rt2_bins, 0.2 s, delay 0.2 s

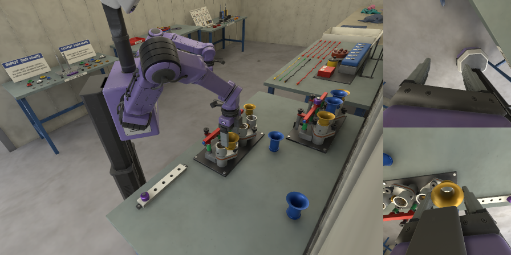R 419 -239 198, 0 -1 -100, -73 -68 1, 73. L 467 380 169, 0 0 -100, -27 -96 0, 78. Base. Camera 211 -919 781, 6 81 -59, 98 -15 -10

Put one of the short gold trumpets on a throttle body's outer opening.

0 127 130 127 128 128 128 93 128 128 128 128 128 128 43 128 128 128
